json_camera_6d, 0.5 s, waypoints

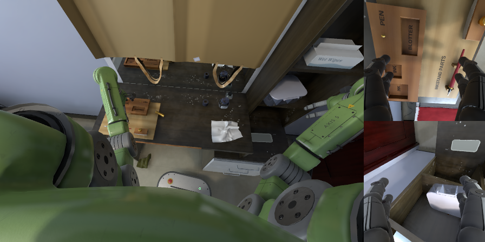R 599 -46 558, 46 11 88, -88 13 45, 126, tips 18 -74 147, 18 74 147, -18 74 147, -18 -74 147. L -319 -67 804, 0 47 88, -2 88 -47, 126, tips 18 71 147, 18 -71 147, -18 -71 147, -18 71 147. Base. Camera 772, 0 -45 -89
{"right": {"position": [0.599, -0.046, 0.558], "rotation": [0.060, 0.986, -0.157, -0.884, 0.126, 0.449], "gripper": 0.126, "thumb": [0.018, -0.074, 0.147], "index": [0.018, 0.074, 0.147], "middle": [-0.018, 0.074, 0.147], "ring": [-0.018, -0.074, 0.147]}, "left": {"position": [-0.319, -0.067, 0.804], "rotation": [1.000, 0.019, -0.012, -0.023, 0.883, -0.469], "gripper": 0.126, "thumb": [0.018, 0.071, 0.147], "index": [0.018, -0.071, 0.147], "middle": [-0.018, -0.071, 0.147], "ring": [-0.018, 0.071, 0.147]}, "base": [0.000, 0.000, 0.000]}

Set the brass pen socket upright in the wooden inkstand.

{"right": {"position": [0.604, -0.042, 0.558], "rotation": [0.059, 0.986, -0.153, -0.888, 0.122, 0.444], "gripper": 0.126, "thumb": [0.018, -0.074, 0.147], "index": [0.018, 0.074, 0.147], "middle": [-0.018, 0.074, 0.147], "ring": [-0.018, -0.074, 0.147]}, "left": {"position": [-0.315, -0.067, 0.800], "rotation": [1.000, 0.023, -0.006, -0.023, 0.885, -0.464], "gripper": 0.126, "thumb": [0.018, 0.072, 0.147], "index": [0.018, -0.071, 0.147], "middle": [-0.018, -0.071, 0.147], "ring": [-0.018, 0.072, 0.147]}, "base": [-0.028, -0.081, 0.124]}
